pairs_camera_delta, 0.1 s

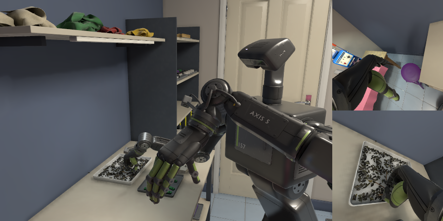R -187 323 1345, 1 97 24, -73 -16 67, 4, tips 17 33 106, 18 61 108, 6 43 74, -10 40 66, -21 39 59. L 19 169 569, 1 97 24, 88 -13 46, 96, tips 15 12 123, 21 -106 124, 4 -106 125, -13 -107 122, -28 -104 102. Base. Camera 662, -1 -97 -24

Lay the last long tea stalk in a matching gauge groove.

R: position x=-2 y=+3 z=+0 rotation rx=-0.1 ry=+0.0 rz=+0.3 grip=+1 thumb thumb_x=+0 thumb_y=+1 thumb_z=+0 index index_x=+0 index_y=+0 index_z=+0 middle middle_x=+0 middle_y=+0 middle_z=+0 ring ring_x=+0 ring_y=+0 ring_z=+0 little little_x=+0 little_y=+0 little_z=+0 | L: position x=+0 y=+0 z=+0 rotation rx=+0.0 ry=+0.0 rz=+0.1 | base forward=+0 left=+0 turn_left=+0.0
